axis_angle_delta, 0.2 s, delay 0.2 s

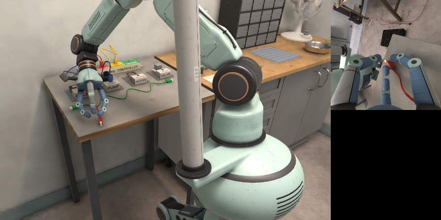R 262 326 849, -73 21 -65, 63 -19 -76, 25, tips 0 -20 146, 17 10 146, -18 10 146. Base. Camera -489 557 1317, 70 -49 -52, -56 -83 3

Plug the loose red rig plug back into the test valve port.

position: -0.1 0.1 -0.5; rotation: -0.45 -0.88 0.14 0.2; gripper: 2.5; thumb: 0.0 0.0 0.0; index: 0.0 0.0 0.0; middle: 0.0 0.0 0.0
base: 0.0 0.0 0.0
